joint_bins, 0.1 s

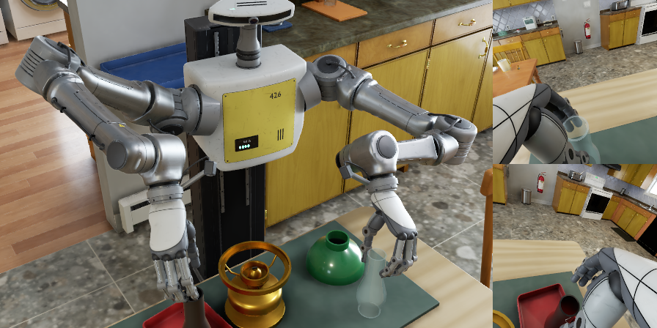R joints -33 134 32 98 -79 45 -111, 610 -384 1029, 14 22 -96, 85 -53 0, 68, tips 12 10 134, 25 92 135, 7 96 135, -11 93 131. L joints 75 38 -59 113 46 -89 107, 678 -13 964, 10 -38 -92, -96 -26 0, 37, tips 14 -22 134, 25 -74 136, 6 -75 135, -11 -78 131. Torso joints 578. Camera 1352 -624 1790, -75 36 -55, 43 90 -1

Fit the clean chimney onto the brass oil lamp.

141 108 128 136 127 135 121 186 128 128 128 128 128 128 128 128 128 128 128 128 128 128 128 128 128 128 128 71 128 128 128 128 127 128 128 129 128 128 129 128 128
